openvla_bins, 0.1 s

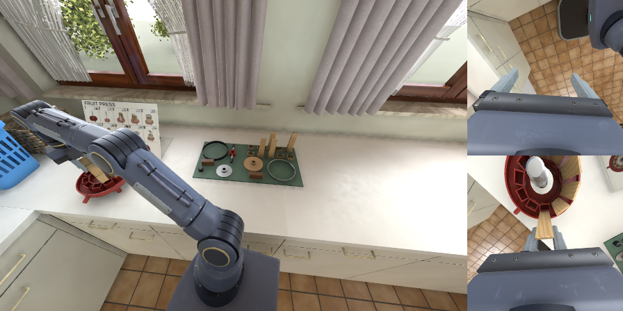R -557 41 604, 0 69 72, 66 -54 52, 27. L -503 269 127, 1 69 72, 86 37 -36, 110. Base. Head -74 46. Camera 663, 0 -69 -72

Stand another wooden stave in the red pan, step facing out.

125 129 133 128 128 128 0 128 128 128 128 128 128 255 128 128 128 128 128
